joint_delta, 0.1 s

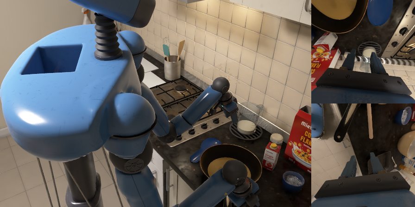R joints -8 4 133 3 -113 74, 475 -156 184, 39 11 -91, 82 40 40, 42. L joints 15 19 115 -3 -110 4, 558 348 199, 37 15 -92, -35 94 1, 44. Torso joints 789. Base. Camera 108 -809 1066, 6 84 -55, 100 -8 -2

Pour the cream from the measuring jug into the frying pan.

R501500499500501499500 L499500499500500501500 B500502500
